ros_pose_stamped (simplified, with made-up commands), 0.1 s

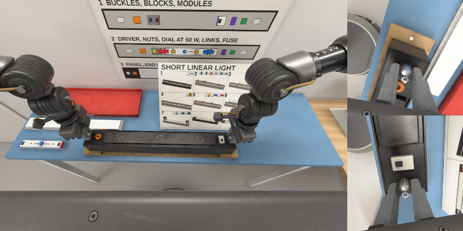R 363 -222 963, 0 0 -100, 99 10 0, 19. L 376 334 963, 0 0 -100, 99 11 0, 19. Base. Head 0 57. Camera 119 0 1498, 54 0 -84, 0 -100 0
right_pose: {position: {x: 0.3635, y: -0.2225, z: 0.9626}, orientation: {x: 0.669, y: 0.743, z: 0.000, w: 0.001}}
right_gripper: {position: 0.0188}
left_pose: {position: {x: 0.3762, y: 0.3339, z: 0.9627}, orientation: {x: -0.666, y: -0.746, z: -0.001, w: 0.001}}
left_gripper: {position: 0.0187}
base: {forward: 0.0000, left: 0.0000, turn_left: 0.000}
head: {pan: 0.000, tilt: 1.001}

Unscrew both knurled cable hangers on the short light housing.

right_pose: {position: {x: 0.3637, y: -0.2223, z: 0.9623}, orientation: {x: 0.481, y: 0.877, z: 0.000, w: 0.000}}
right_gripper: {position: 0.0099}
left_pose: {position: {x: 0.3766, y: 0.3330, z: 0.9614}, orientation: {x: -0.473, y: -0.881, z: -0.001, w: 0.001}}
left_gripper: {position: 0.0098}
base: {forward: 0.0002, left: 0.0000, turn_left: 0.000}
